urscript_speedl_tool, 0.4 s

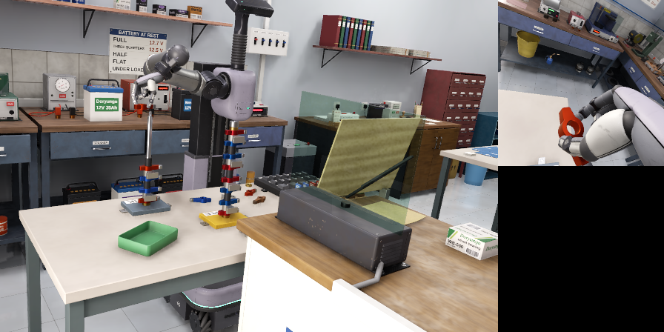R -320 215 1436, 1 93 -37, -100 0 -1, 14, tips 13 19 104, 13 55 105, 5 38 53, -9 36 47. Base. Camera 586, 3 26 97, 100 -10 0

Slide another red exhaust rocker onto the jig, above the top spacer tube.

speedl(in_tool([-0.012, -0.002, -0.018, 0.00, 0.01, 0.00]), a=5)
rq_move(255)
set_thumb([0.000, 0.000, 0.000])
set_index([0.000, 0.000, 0.000])
set_middle([0.000, 0.000, 0.000])
set_ring([0.000, 0.000, 0.000])
set_base([-0.073, 0.100, 0.000])
